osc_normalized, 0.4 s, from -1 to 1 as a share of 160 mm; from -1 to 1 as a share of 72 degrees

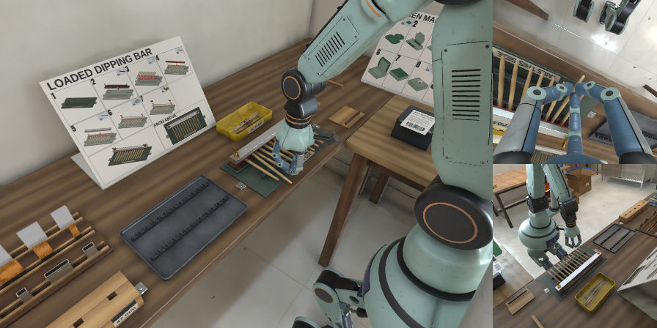R 317 -80 55, 0 0 -100, 20 98 0, 5, tips 0 -11 145, 8 4 145, -9 5 144. Base. Camera 85 504 634, 39 -62 -68, -84 -55 2

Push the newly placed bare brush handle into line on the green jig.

[0.000, 0.000, 0.000, 0.000, 0.000, 0.000, 0.83, 0.000, -0.016, 0.010, 0.022, 0.009, 0.010, -0.015, 0.010, 0.010, 0.000, 0.000, 0.000]
